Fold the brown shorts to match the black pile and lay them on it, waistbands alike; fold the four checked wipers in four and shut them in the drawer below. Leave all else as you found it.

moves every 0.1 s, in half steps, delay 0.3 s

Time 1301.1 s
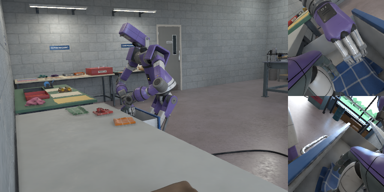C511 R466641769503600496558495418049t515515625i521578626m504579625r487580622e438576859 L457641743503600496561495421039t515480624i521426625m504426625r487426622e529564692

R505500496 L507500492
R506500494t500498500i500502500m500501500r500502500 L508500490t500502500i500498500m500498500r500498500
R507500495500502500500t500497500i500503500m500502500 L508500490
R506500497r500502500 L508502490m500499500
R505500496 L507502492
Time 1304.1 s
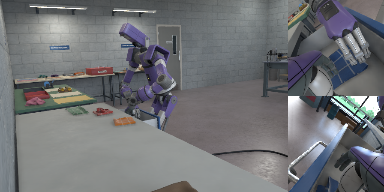C511 R478643758504600495551493414070t515505625i521589626m504589625r487590622e449584852 L467643732504600494558493419052t515486624i522420625m504420625r488419622e536558688

R506506494 L500508500
R505508496 L500510500
R505510496 L500510500
R505510496 L500510500
R505510496 L500510500
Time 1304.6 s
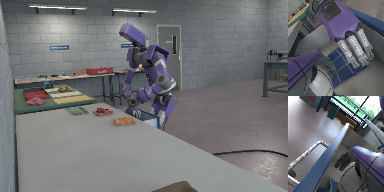C511 R479645756504600495551493414070t515505625i521589626m504589625r487590622e451586850 L467645732504600494558493419052t515486624i522420625m504420625r488419622e536560689

R505510496 L500510500
R505508496 L500510500
R505510496 L500512500
R505510496 L500512500e494500499
R505510496 L500510500
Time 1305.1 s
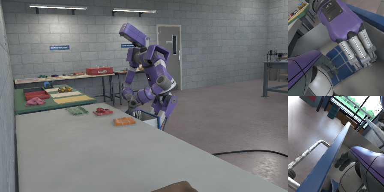C511 R480648755504600494551493414070t515505625i521589626m504589625r487590622e452586849 L467648732504600494558493419052t515486624i522420625m504420625r488419622e535561690

R504510497 L499508497
R504510497 L500510500
R502508496 L500510500
R502504496
hold
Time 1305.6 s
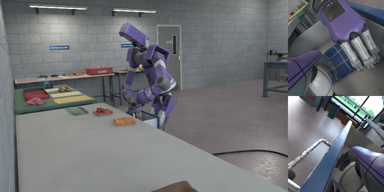C511 R481650754504600495551494414070t515505625i521589626m504589625r487590622e454587847 L467651732504600494558493419052t515486624i522420625m504420625r488419622e534562690

hold
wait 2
R499502502 L500502500
R499506502 L500506500
R500510500 L500508500
R501510498 L500508500
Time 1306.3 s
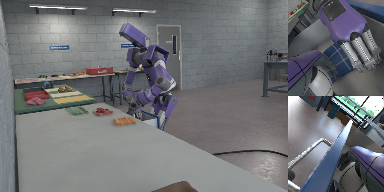C511 R482651754504600494551493414070t515505625i521589626m504589625r487590622e454587847 L467652732504600494558493419052t515486624i522420625m504420625r488419622e534562690

R500510500499500502500 L498508499
R500510500 L500508500
R500508500 L500508500
R500504500
hold
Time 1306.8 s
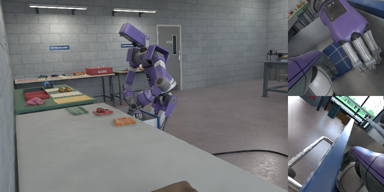C511 R482654754503600494551494414070t515505625i521589626m504589625r487590622e455588846 L467654732504600494558493419052t515486624i522420625m504420625r488419622e533563691

hold
R500502500
L500502500
R500502500
R500504500 L500502500
R500504500 L500502500i499500500
R500504500
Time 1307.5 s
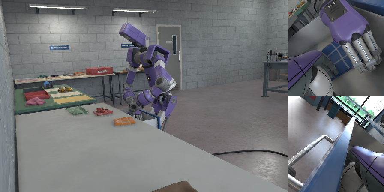C511 R482655754503600494551494414070t515505625i521589626m504589625r487590622e455588846 L467655732504600494558493419052t515486624i522420625m504420625r488419622e533564691

L500502500
hold
R499504502498500499500
hold
L500504500500500500500
Rt501500499
hold
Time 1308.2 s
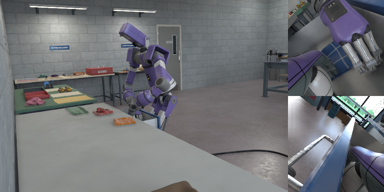C511 R482655754503600494551493414071t515504625i521589626m504589625r487590622e455588846 L467655732504600494558493419052t515486624i521420625m504420625r488419622e533564692

hold
Li500500501
R500502500
R502502496 L501502498m501499500
R502502492t501501501 Li500499500
R503502490 Lm500499500
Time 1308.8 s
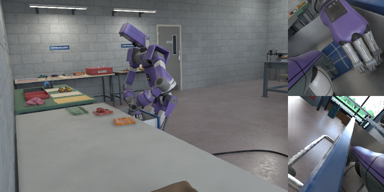C511 R482655754503600494551493414071t515504624i521589626m504589625r487590622e455588846 L467655732504600495558494419051t515486624i521421626m504420625r488419622e533564692

R504502489
R505502487 Lm499500500
R506502485 Li501499500
R506502485t500503501
R506502485 L500502500
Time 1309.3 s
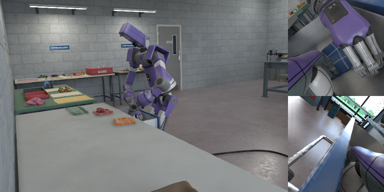C511 R483655751503600494551493414072t515503624i521589626m504589625r487590622e456589844 L467655732504600495558493419052t515486624i521420626m504419625r488419622e533564692

R506502485 Li500499500
R506502485t500504500
R506502485
R504502489
R502502492 Lm501501501
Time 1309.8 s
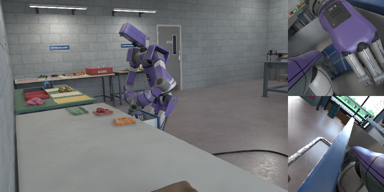C511 R485655747503600494551493414071t515504625i521589626m504589625r487590622e458589840 L467655732504600495558493419052t515486624i521420626m504419625r488419622e533564692

R501502494
R502502496
L500504500
Rt500501500
hold
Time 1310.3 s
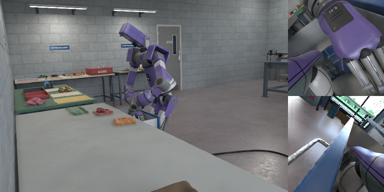C511 R485655745503600494551493414069t515505625i521589626m504589625r487590622e459590838 L467655732504600495558493419051t515486624i521420625m504420626r488419622e533564691

R500494500t500501499 L501496498m500499499
R498482499t500500499 L501484498
R497466496t500499500 L500468500
R495452497 L500452500
R491446500i500499500m500499500r500499500e483492506 L500444500i500501500
R485446506500502500500e478492511 L501440498502498501500
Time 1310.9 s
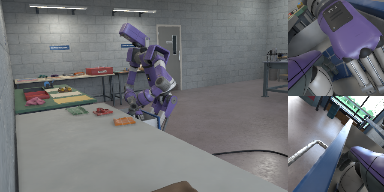C511 R485651745503600494551493414069t515505624i521589626m504589625r487590622e459590839 L467651732504600494558493419052t515486624i521419626m505420625r488419622e534562690

R476446514501504498500t500502500i500501500r500498500 L499438497504498502500
R468450526499504497500t500506500i500499500m500499500 L499440497504498502500
R459454532498504499500t500501500i500501500 L500442496504496502500
R454456539500504500500t500505500i500497500m500497500 L500444496504496502500
R449458543501504498500t500499500i500499500m500498500r500498500e462474545 L500446496504498502500
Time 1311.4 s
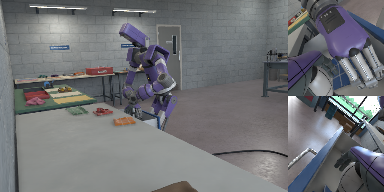C511 R480636748504600493549492413067t515507624i521589626m504589625r487589621e453587844 L467635732503600496559495420052t515486624i521420626m505420625r488419622e538554686

R447462542t500502500i500501500m500499500e461470547 L498450495504498502500
R446462541500504500500t500499500i500498500m500499500e466470545 L499454497504496502500
R448462537498506499500e468470542 L497456496504496502500
R448462533498508499500t499500500i500497500m500498500r500499500e473470540 L495458497504496502500
R445462529496512498500t500504500i500501500e480470541 L490460497504492505500
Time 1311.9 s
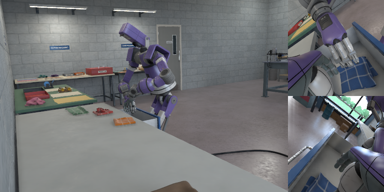C511 R466625759504600492546491411063t515509624i521588626m504586625r487587622e444581856 L466620731500600499562499422052t515487624i521420626m505420625r488419622e542547683

R444462527495514497500t500501500i500500499r500498500e483468543 L484462496504488505500t500499501i500501500m499501501r500501500
R444462527495516497500t500503500i500499500m500499500e483468543 L478462495504486505500
R443462526495516497500t500507500i500495500m500497500r500498500 L471462495506488506500t500498500i500501500m499500500
R438462525494516499500t500501500i500499500m500499500 L464462494506488506500t500499500m500501500
R437462523494516499500t500504500i500496500m500498500r500498500 L460466494504486505500r500501500
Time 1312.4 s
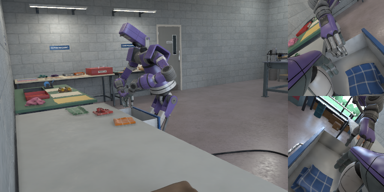C511 R451614767504599488535487407059t515511624i521586625m504584625r487585622e438572868 L463609730497600502569504427051t515486625i521421626m504420626r488420622e544542681

R436466522494516499500t500497500i500499500m500499500r500499500 L455468494504486505500e479500497
R433468518495516497500t500498500i500498500r500498500 L451470494506488506500i500501500m500501500
R434472512495516497500r500499500 L449474493506488506500
R434476507494518499500t500500499i500499500m500499500r500498500 L449478493506486506500t500499500r500501500
R437480502494518499500t500501500r500499500 L450480491503486506500
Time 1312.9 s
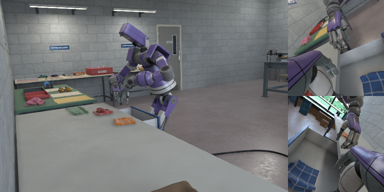C511 R434604773504598481520481404054t515513625i521582625m504582625r487583622e435563877 L451600728491599507576511436049t515485625i521421626m504421626r488421622e540542680

R439484499494518499500t500502500i500499500r500498500 L449484493503486506500t500498500i500502500m500501500
R440490492496518500500t500506500i500496500m500498500r500499500e489496494 L449490493503486506500t500499500i500501500
R441494486496518500500t500501500i500499500m500499500r500498500e489502487 L448494492502484508500t500498500i500502500r500501500
R439494482495520502500t500507499i500496499m500497499e492508482 L444494494501482507500t500499500i500501500m500501500e473550524
R434494482496522503500t500499500i500499500m500499500r500498500 L439494494501482507500t500498500i500502500r500502500e470584547
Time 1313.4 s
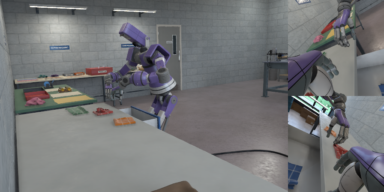C511 R417599773502597476504476403050t515515624i521579625m504581625r487580622e433559879 L437595726485598510583518447046t515484625i521423626m504422626r488421622e532547681

R432496483496522503500t500504500i500497500m500499500 L438496493502480505500t500499500i500501500m500502500e465592560
R432498483497520501500t500498500i500499500m500499500r500498500 L436498492502480505500r500502500e458580564
R431496480497520501500t500502500i500499500 L434498491502480505500e452566563
R429496479496520503500t500506500i500497500m500498500r500498500 L432498490501480507500t500499500i500501500m500501500e449554559
R429496479496522503500t500499500i500501500m500500501e502532455 L430498491501480507500e445544559
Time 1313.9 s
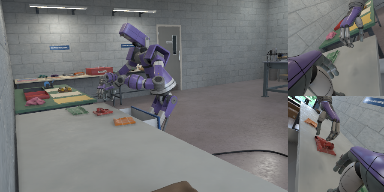C511 R399598768496596472485472405043t515519624i521576625m504578625r487578622e430562873 L420593724478597508590524463043t515482625i521425626m504424626r488424622e523565693

R432496479496522503500t500504500i500497500m500498500r500498500e512544445 L431498492501482507500t500497500i500502500m500501500r500501500e444532556
R432498479496522503500t500498500i500500501m500497500e514542437 L430498491501482507500t500499500m500501500e442524555
R432500479496522503500i500501500m500499499r500498500e513538434 L429498488501480507500t500497500i500502500m500501500r500502500e443518553
R435500481496520503500t500503500i500498500m500498500e512532432 L434498487499480506500t500499500i500501500m500501500e445512550
R438500480496520503500t500501500i500498500r500498500e510526428 L437498486499482506500m500502500e447508551
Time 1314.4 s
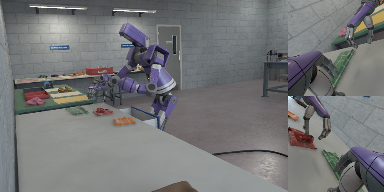C511 R379596762489595471467469411038t515522624i521574625m504576625r487575622e431570859 L401593722471596506593529480039t515480625i521426626m504426626r488425622e507576709

R439502478497516501500t500502500i500498500m500499500e505518428 L438500484499486506500m500501500e447500542
R442506477499512502500t500499500m500498500 L439506482500490504500e451488523
R445512476 L442516482
R445518475t500499500 L442526482
R448528474 L443536483
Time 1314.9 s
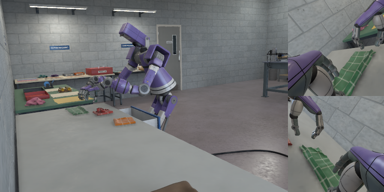C511 R362597756485594470454466418036t515522624i521572625m504574625r487573622e431575841 L383593718467594503594534494037t515479625i521427626m504427625r488426622e493576719

R449532472 L444542481
R455534473 L449544481
R462530477 L456540485
R471524482 L466532488
R481514489 L478520490
